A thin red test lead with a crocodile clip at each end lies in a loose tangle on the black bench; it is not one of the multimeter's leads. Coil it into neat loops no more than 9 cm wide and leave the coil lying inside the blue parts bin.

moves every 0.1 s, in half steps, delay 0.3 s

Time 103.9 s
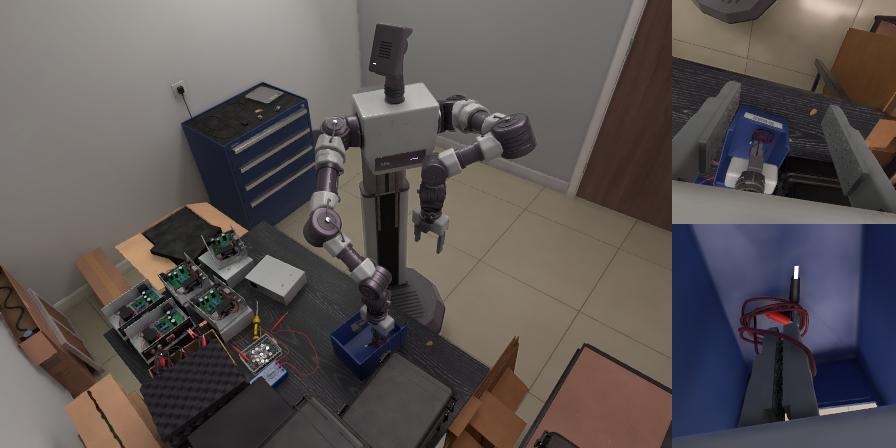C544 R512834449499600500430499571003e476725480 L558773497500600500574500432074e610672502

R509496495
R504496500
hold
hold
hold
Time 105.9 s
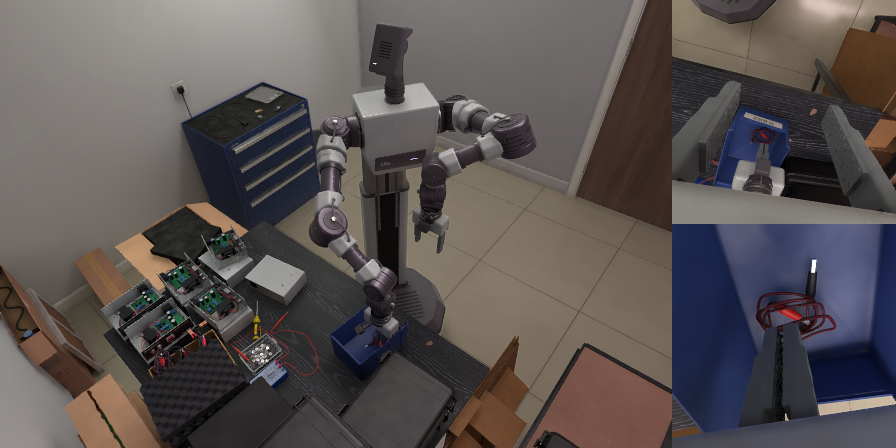C544 R514833446499600500430499571003e479725480 L558773497500600500574500432074e610672502

hold
hold
hold
hold
hold
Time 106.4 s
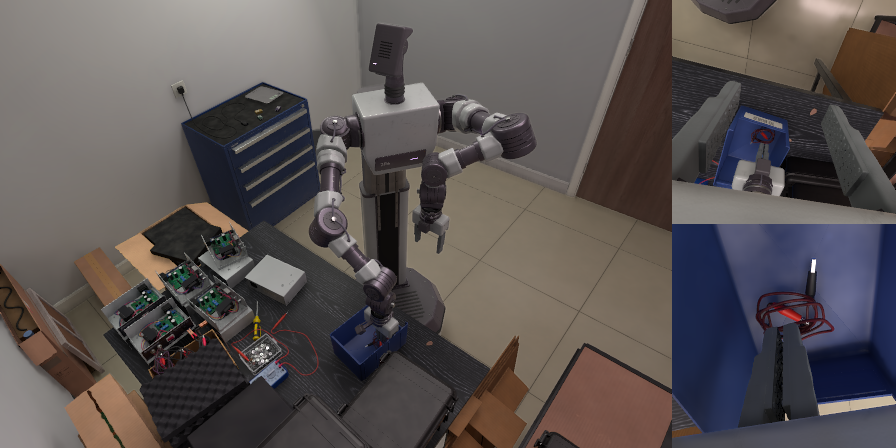C544 R514833446499600500430499571003e479725480 L558773497500600500574500432074e610672502

R493498501499504502517
R484496502498508506500
R473496502496516509500
R464494502495520513500
R457496504495524517500
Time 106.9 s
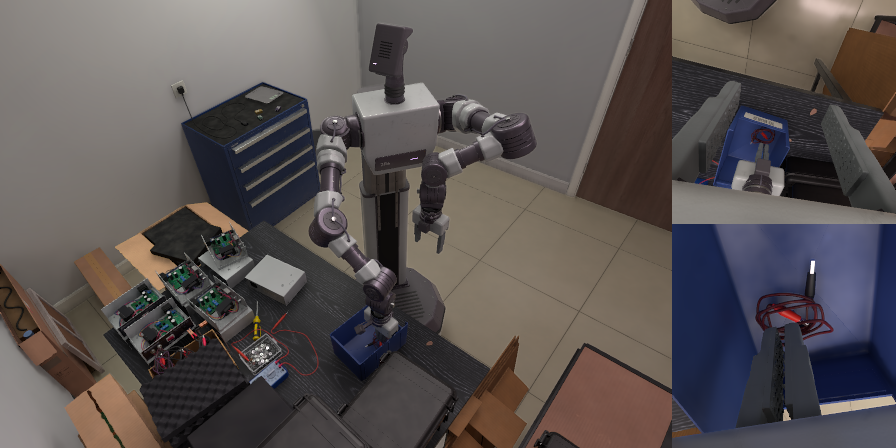C544 R513833446498600500431499573012e479725480 L558773497500600500574500432074e610672502

R455498505494524519500
R457506504494524519500
R464516502495522517500
R479528504498516510500
R490532504
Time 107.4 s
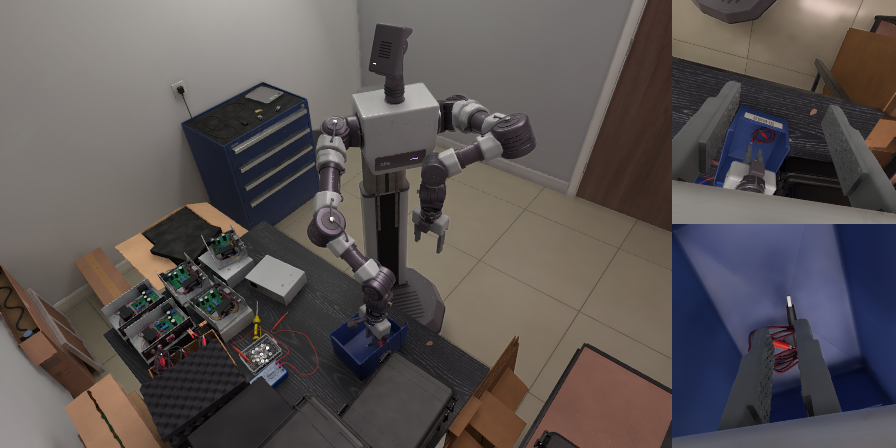C544 R503833446485599497447494584020e478726480 L558773497500600500574500432074e610672502

R497526503
R501518503
R502508501
R501502503
hold
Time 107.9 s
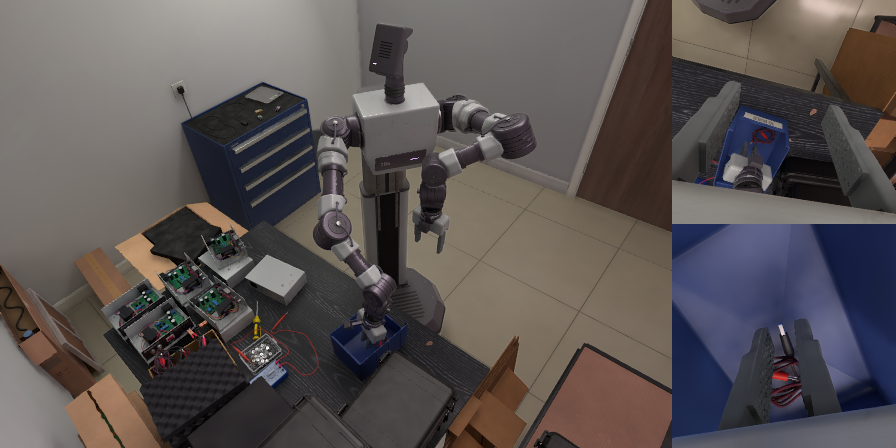C544 R500840446480598498453493588020e482731481 L558773497500600500574500432074e610672502

hold
R500504504
R503512503
R503518503
R503516503
hold
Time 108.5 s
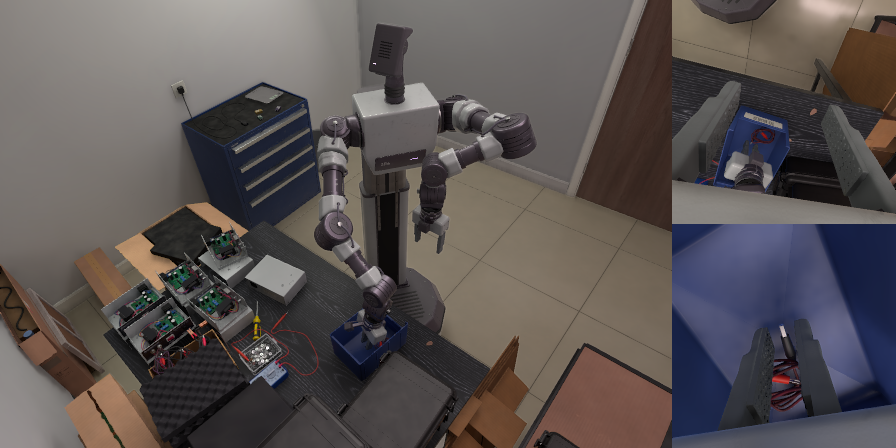C544 R501841446480598497453493588020e483732482 L558773497500600500574500432074e610672502

hold
R500498504
hold
hold
R499498502499500502480
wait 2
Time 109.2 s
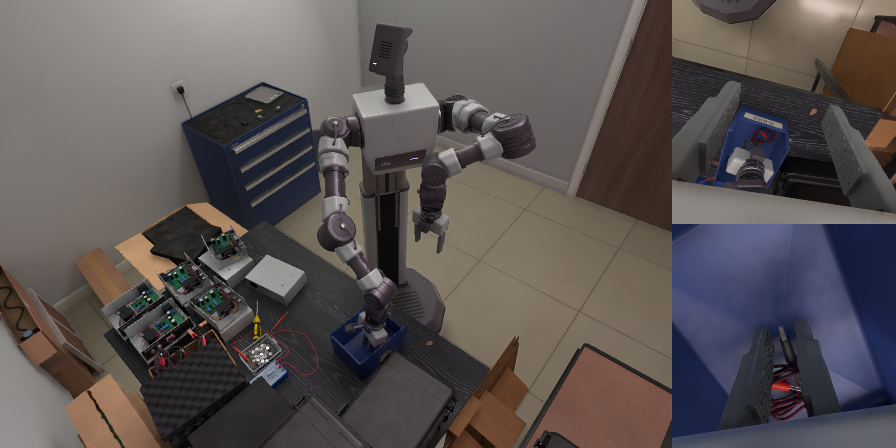C544 R501844446480598497453493588020e484734483 L558773497500600500574500432074e610672502

hold
hold
hold
hold
hold
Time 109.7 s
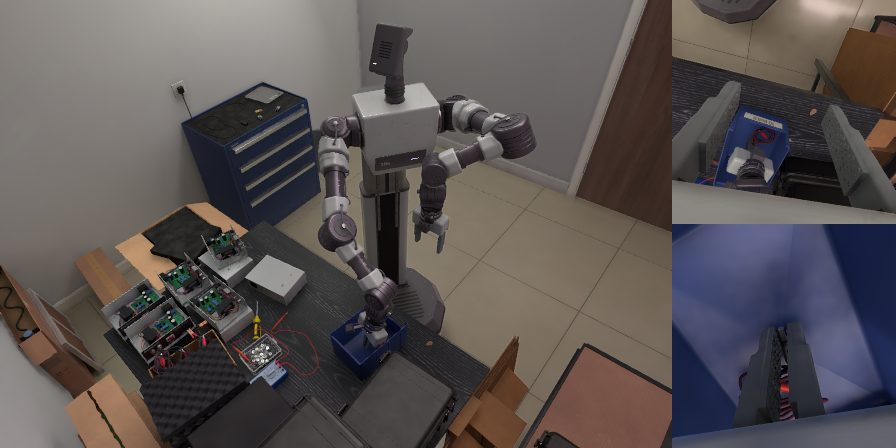C544 R501844446479598497453493588008e485734483 L558773497500600500574500432074e610672502

hold
hold
R501496503500492500500
R502496501500484500500
R503496499500474500500
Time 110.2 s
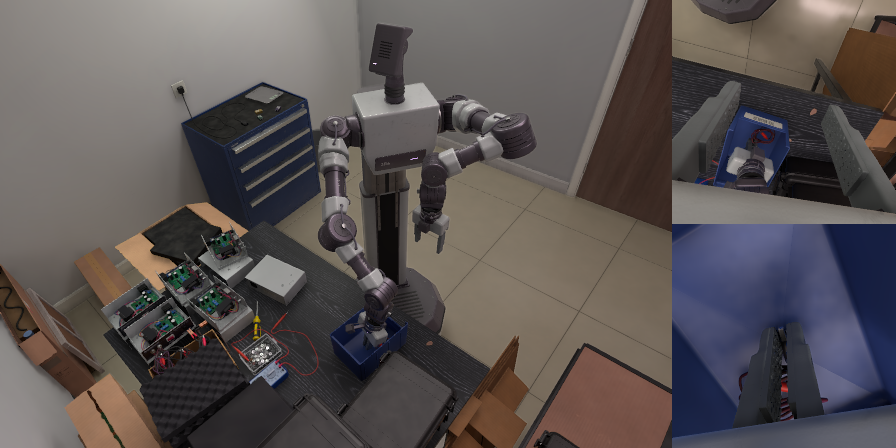C544 R501844446480598497453493588007e485734483 L558773497500600500574500432074e610672502

R503496497500466500500
R504496495500458500500e498486495
R504496495500456500500
R506496496500454500500
R506496496498454499500
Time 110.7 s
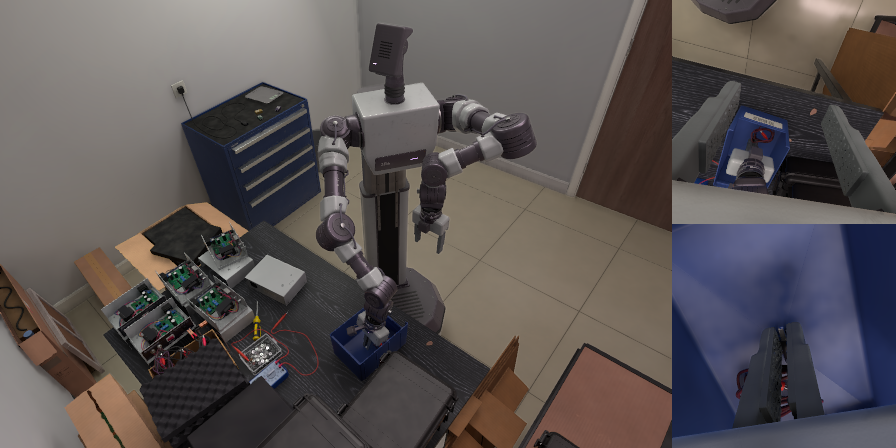C544 R501844445481598493434492575007e483732482 L558773497500600500574500432074e610672502

R506498496498454499500
R507498499500456500500e488498502
R507498499500456500500
R509498499500456500500
R507498499500454500500e483502504
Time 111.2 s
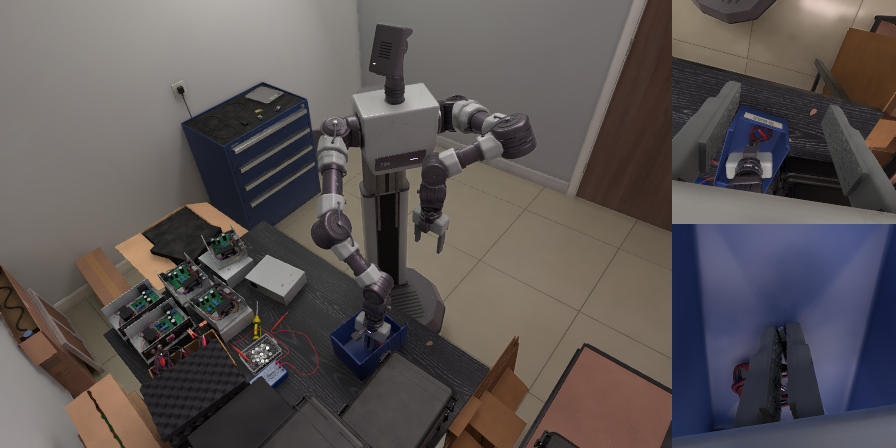C544 R503844444485598486411493545007e480729481 L558773497500600500574500432074e610672502

R509496499500454500500
R506498501500454500500
R508498501500456500500
R508498501500458500500
R508496501501460498500e489498500
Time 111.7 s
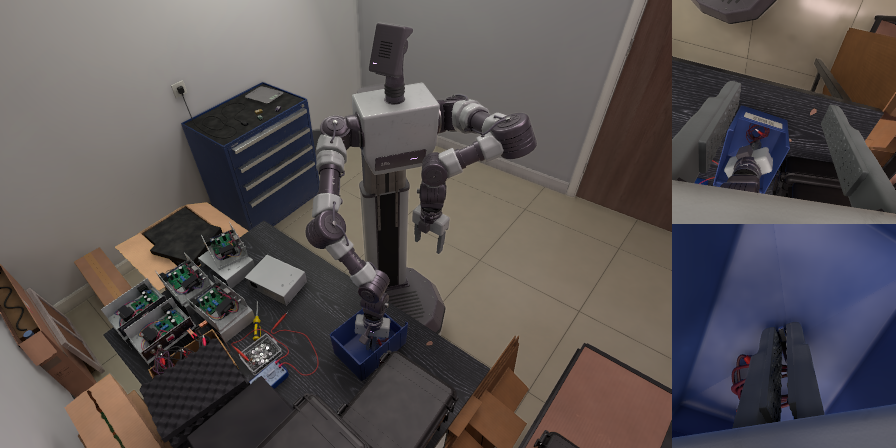C544 R505844443491598481401493509007e476728481 L558773497500600500574500432074e610672502

R507498503501466498500e488504502
R504498502500476500500e490508504
R503498503
R500498504500496500500
hold
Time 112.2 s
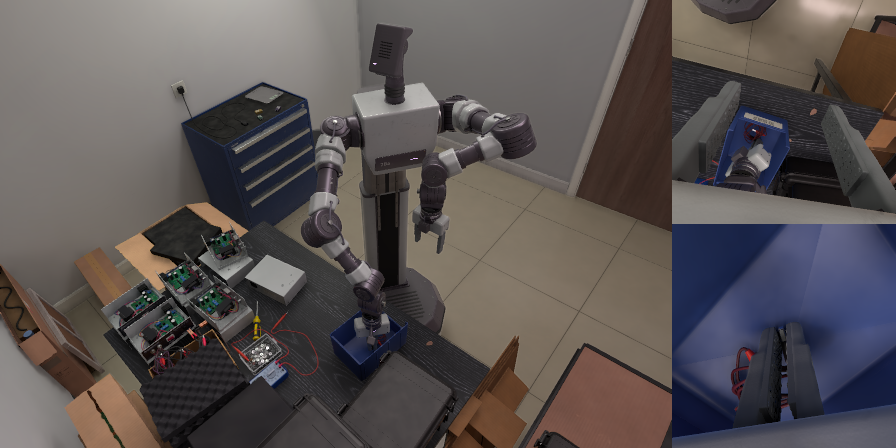C544 R506844443497598480403493479007e473727481 L558773497500600500574500432074e610672502

hold
hold
hold
R499496502500508500500
R497496503500516500500
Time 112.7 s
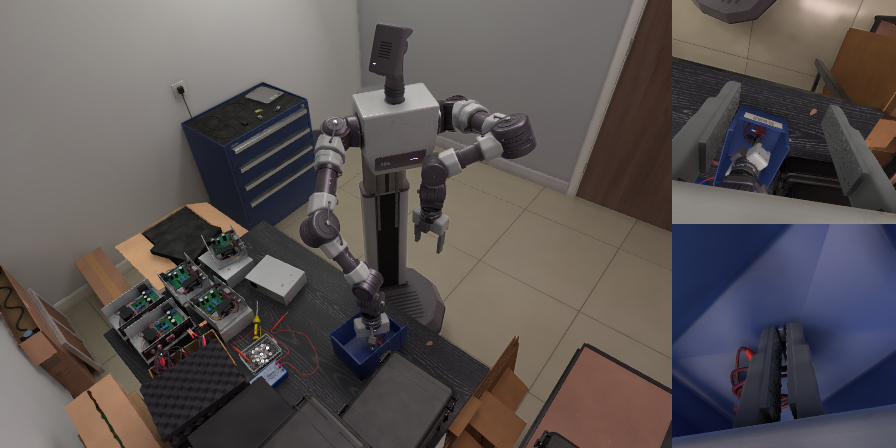C544 R506844443498598480403493477007e472728481 L558773497500600500574500432074e610672502

R496498505499528502500
R493498506499538502500
R495498507498544499500
R493498506500546500500
R492500508500546500500
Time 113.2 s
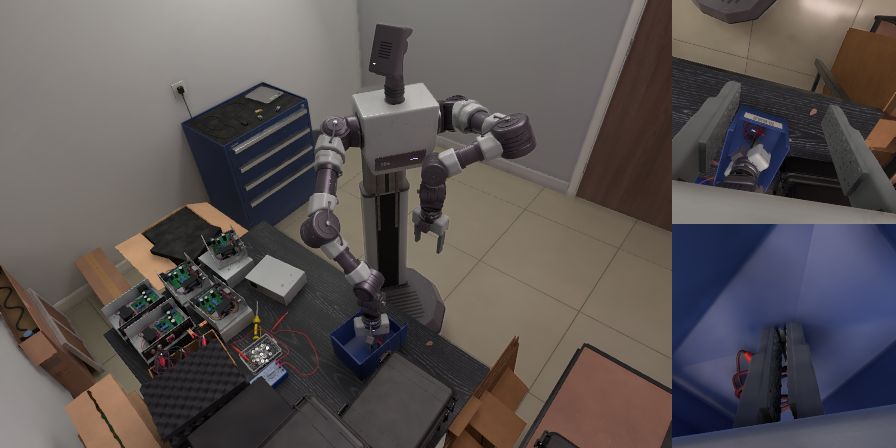C544 R505843444494598481400493493007e473729482 L558773497500600500574500432074e610672502

R495498507499546502500
R494498508499544502500
R496498509500544500500
R496498509500544500500
R498498510502544501500
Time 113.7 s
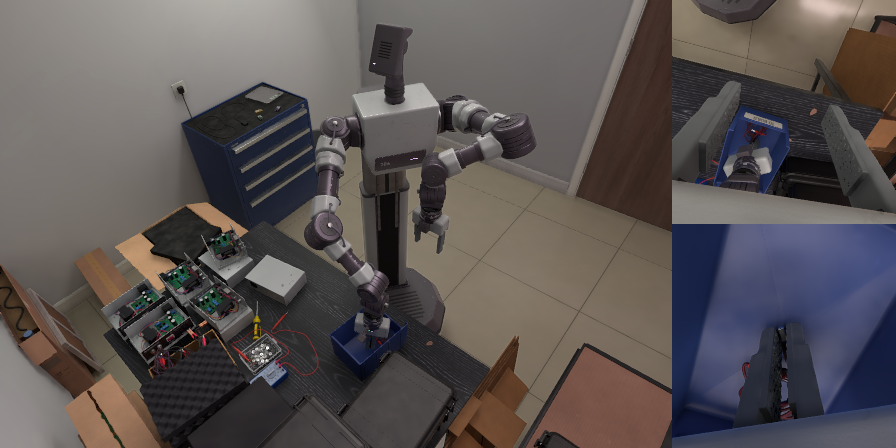C544 R504844445487598484405493531007e476732483 L558773497500600500574500432074e610672502

R499498513503542499500
R499498513503538499500
R502498512501534498500
R504496510501528498500
R504496510501526498500
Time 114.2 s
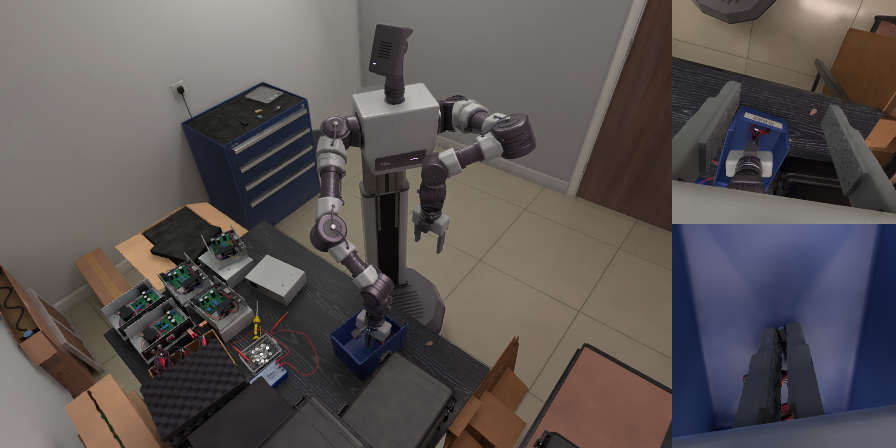C544 R503844447483598490422493562007e478735483 L558773497500600500574500432074e610672502

R506498511503522499500
R510500513503520499500
R512498514501518498500
R512498514501516498500
R512496514501512498500
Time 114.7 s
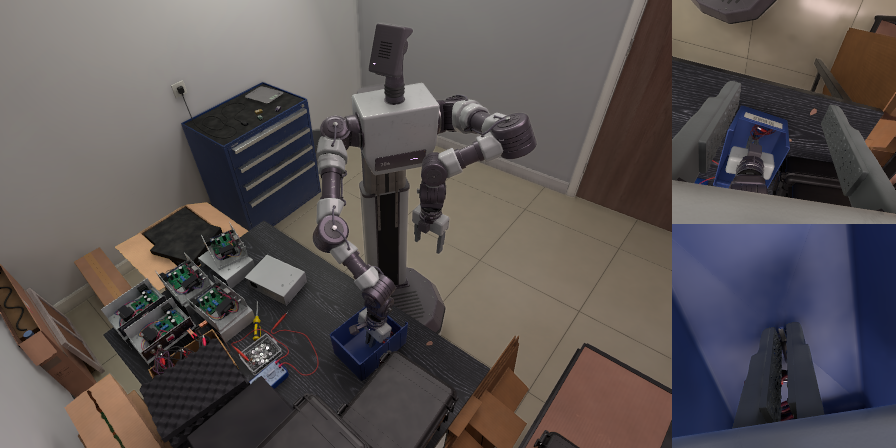C544 R504844449483598496436493577007e480737484 L558773497500600500574500432074e610672502

R512498514
R512498514
R512498514
R511498511
R511498511
